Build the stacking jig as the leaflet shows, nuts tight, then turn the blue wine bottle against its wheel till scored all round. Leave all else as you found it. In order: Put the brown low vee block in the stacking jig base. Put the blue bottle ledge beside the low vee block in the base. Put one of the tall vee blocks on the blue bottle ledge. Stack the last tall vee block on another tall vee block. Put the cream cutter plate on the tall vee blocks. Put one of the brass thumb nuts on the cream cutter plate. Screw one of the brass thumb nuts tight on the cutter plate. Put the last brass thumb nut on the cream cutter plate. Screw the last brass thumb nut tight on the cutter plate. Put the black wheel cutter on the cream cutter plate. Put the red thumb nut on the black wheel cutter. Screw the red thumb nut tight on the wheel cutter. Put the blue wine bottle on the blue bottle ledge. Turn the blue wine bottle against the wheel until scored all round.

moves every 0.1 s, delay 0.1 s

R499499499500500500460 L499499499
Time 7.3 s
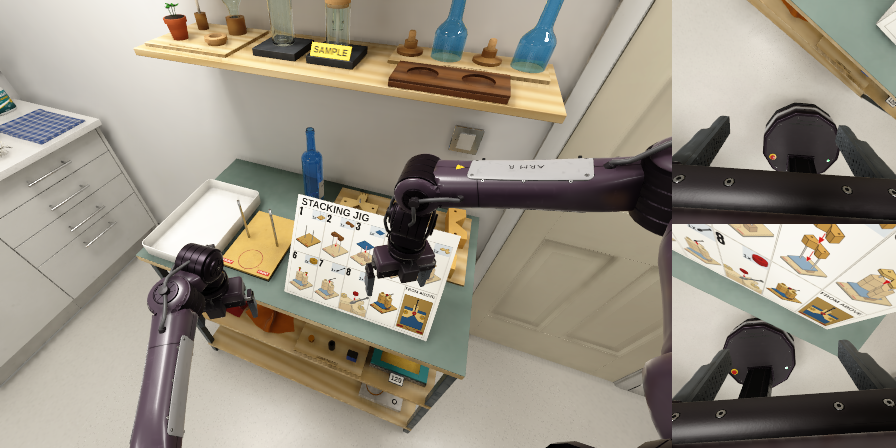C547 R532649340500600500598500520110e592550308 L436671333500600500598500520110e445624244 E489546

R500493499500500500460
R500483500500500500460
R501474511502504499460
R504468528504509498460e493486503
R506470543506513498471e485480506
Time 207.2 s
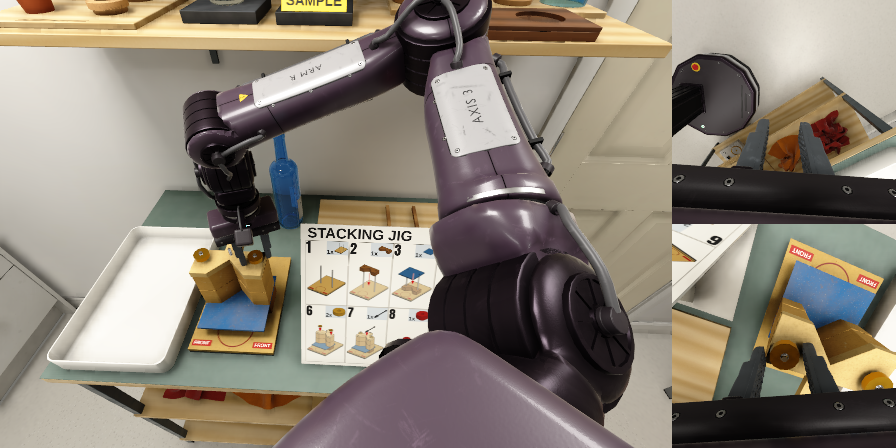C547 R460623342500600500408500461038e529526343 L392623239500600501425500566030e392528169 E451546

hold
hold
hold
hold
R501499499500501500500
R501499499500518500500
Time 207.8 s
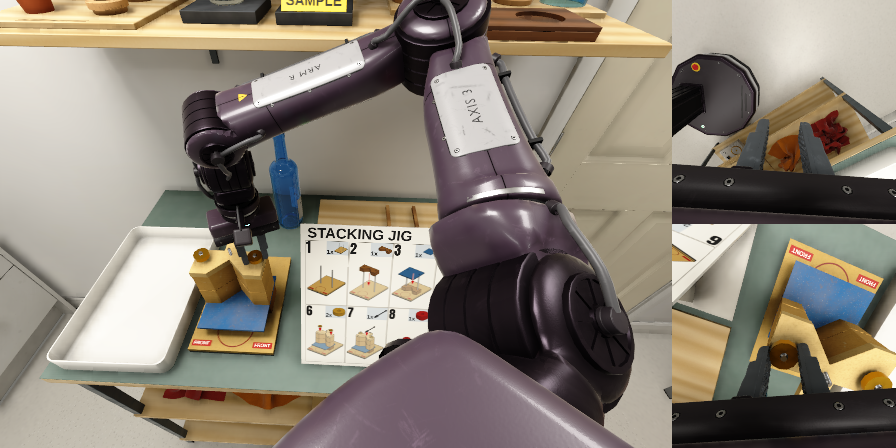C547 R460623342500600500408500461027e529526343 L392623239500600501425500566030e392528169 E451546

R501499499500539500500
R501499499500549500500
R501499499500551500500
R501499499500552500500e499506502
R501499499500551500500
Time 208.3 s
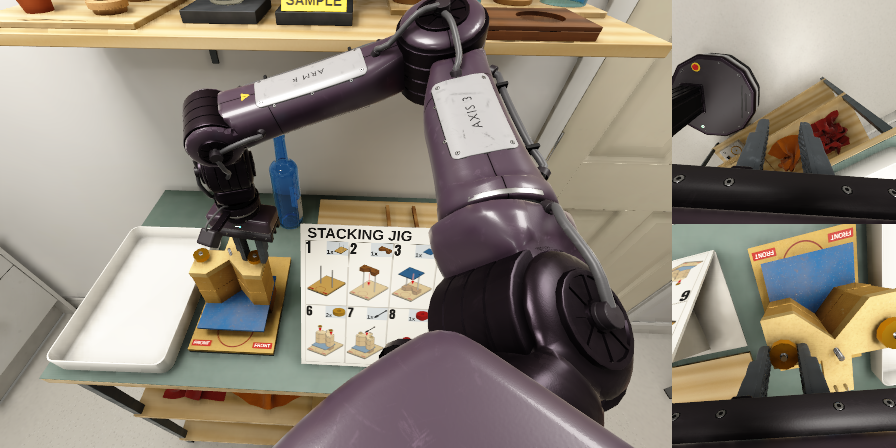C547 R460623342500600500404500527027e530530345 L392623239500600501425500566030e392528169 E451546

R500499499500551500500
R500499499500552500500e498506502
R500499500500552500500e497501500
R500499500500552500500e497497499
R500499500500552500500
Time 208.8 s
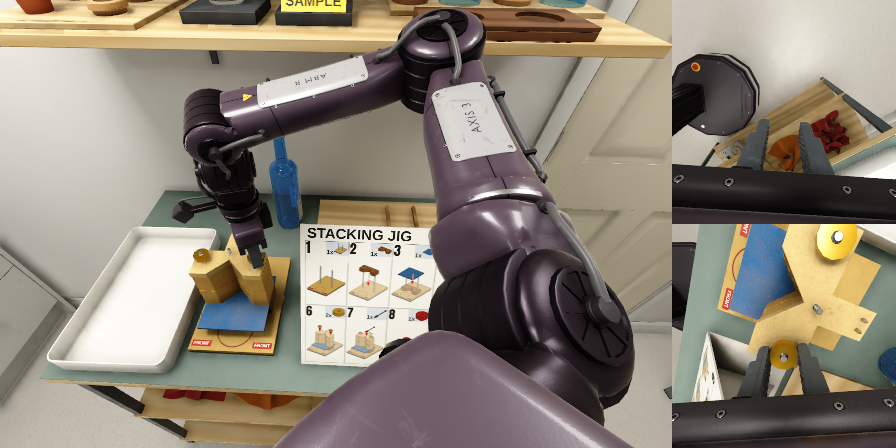C547 R460623342500600500468500595027e531533345 L392623239500600501425500566030e392528169 E451546

R500499500501552500500e498503501
R500499500501553500500e497497499
R501499500500554500500e497497499
R502499500500554500500
R502499499500552500500e498504501
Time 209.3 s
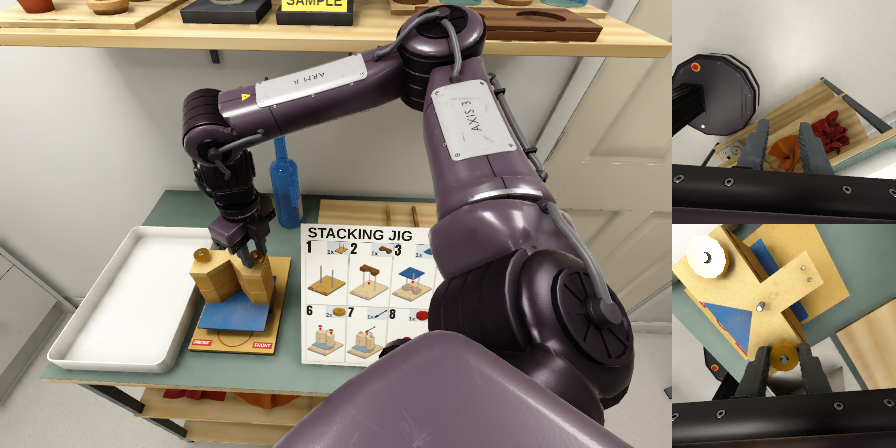C547 R460623342500600500560500580029e531532345 L392623239500600501425500566030e392528169 E451546

R501499499500535500500
R501499500500514500500
R501499500500504500500
hold
R501499499500501500513
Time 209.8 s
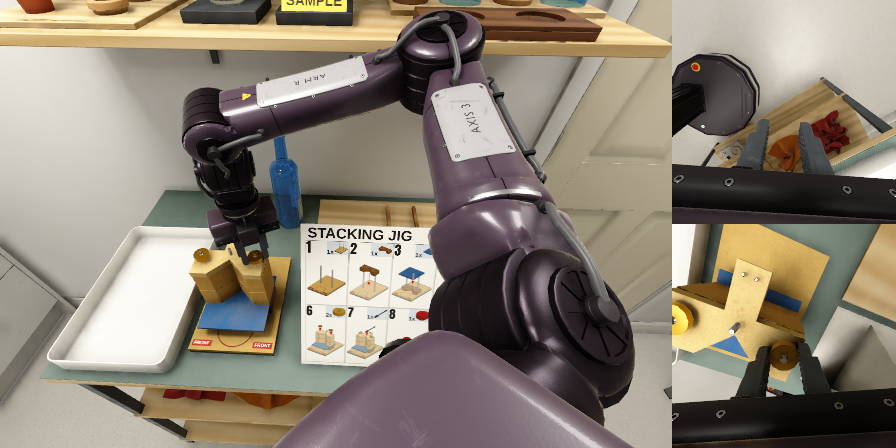C547 R460623342500600500592500540029e531533346 L392623239500600501425500566030e392528169 E451546

hold
hold
hold
hold
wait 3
R501499500
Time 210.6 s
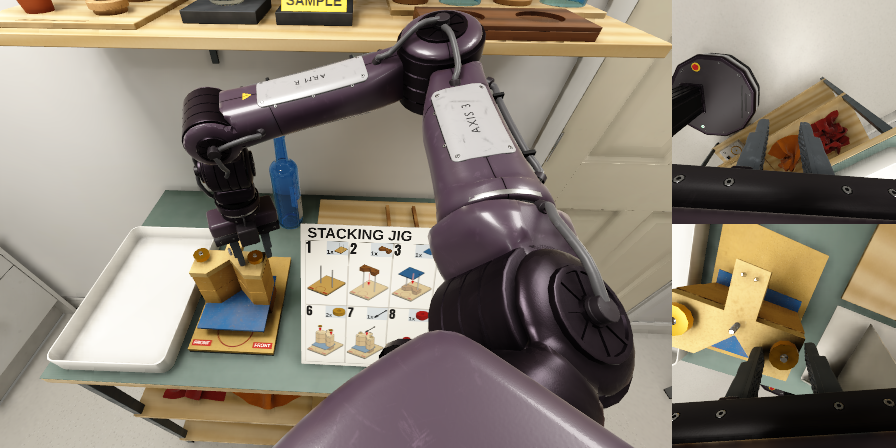C547 R460622342500600500592500540042e531533346 L392623239500600501425500566030e392528169 E451546

R501492500
R502483501501498500500e501490497
R507476512505488500500e504480494
R514473526509475499500e510479493
R521483537510465497500e514488495
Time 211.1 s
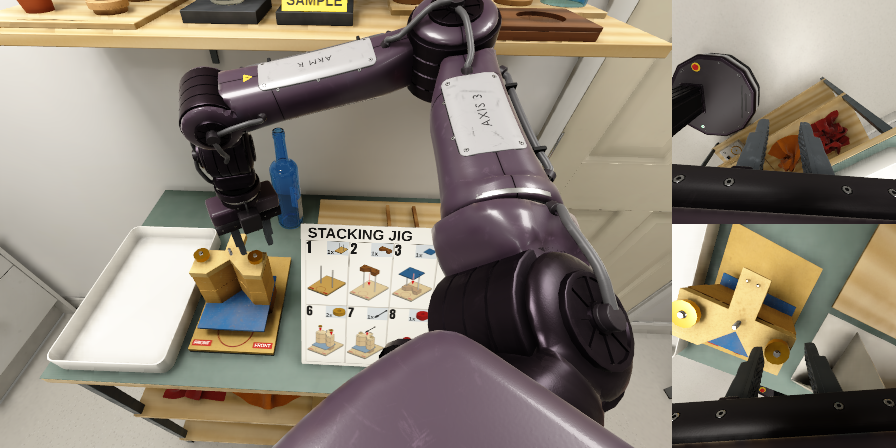C547 R462615346500600505586497551042e533529344 L392623239500600501425500566030e392528169 E451546

R526499543510458494500e516497498
R529515542506458494500e519508502
R530528536500460495500e520517504
R533536530495463495500
R534538525494465496500e517524504
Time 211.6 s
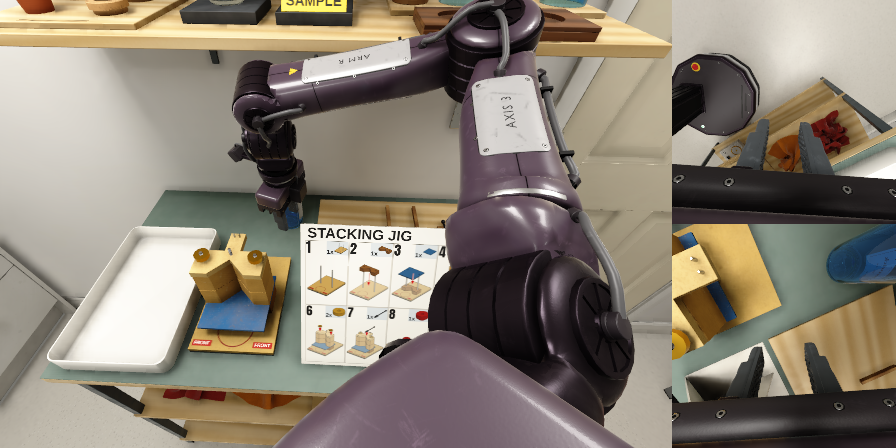C547 R476621368500599513527487595042e544529344 L392623239500600501425500566030e392528169 E451546

R537535521494466497500e520527503
R542531519495466498500e524528500
R547525515496468499500e529527496
R552519510497469499500e535523491
R556512506498472499500
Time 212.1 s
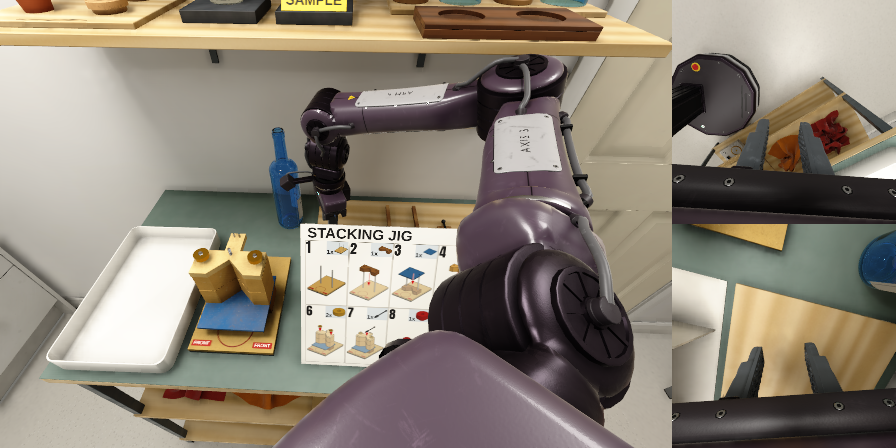C547 R499638379500600503465497594042e558543343 L392623239500600501425500566030e392528168 E451546

R557507502499474499500
R556504500500475500500
R557503499500476500500
R557503500500476499500e531515476
R557504500500476499500e526508477
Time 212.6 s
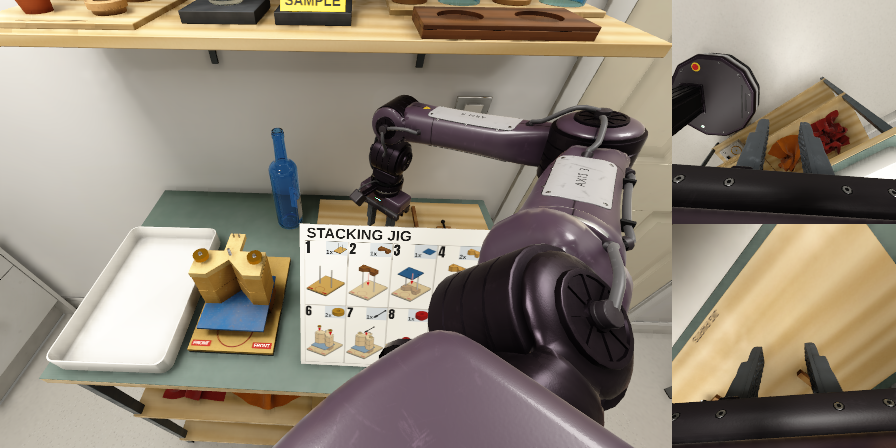C547 R530642380499600501426499567042e580555332 L392623239500600501425500566030e392528169 E451546

R558504500500476499500e523501478
R558504500500476499500e520494480
R557503500500476500500e515486483 Le500502501
R556503500500476500500e512484485
R551508500500478499500e508488490
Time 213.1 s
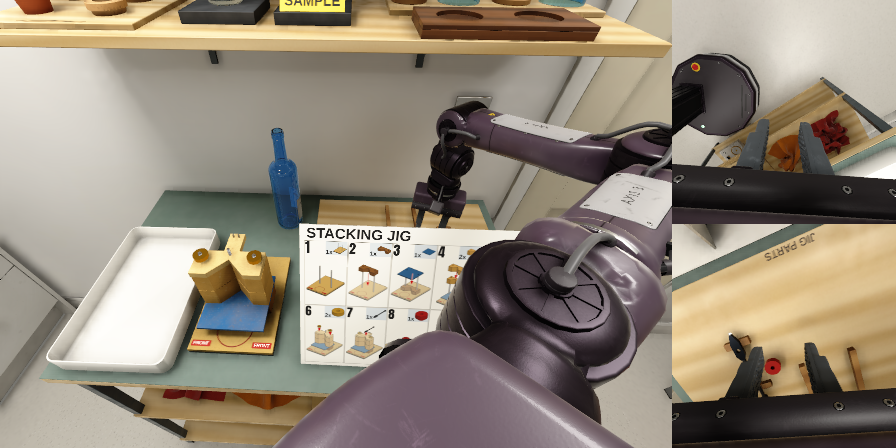C547 R561645381500600500404500527042e593554319 L392623239500600501425500566030e391528169 E451546

R543515500500481499500
R527518499500488500500
R511517499
R502510498
hold
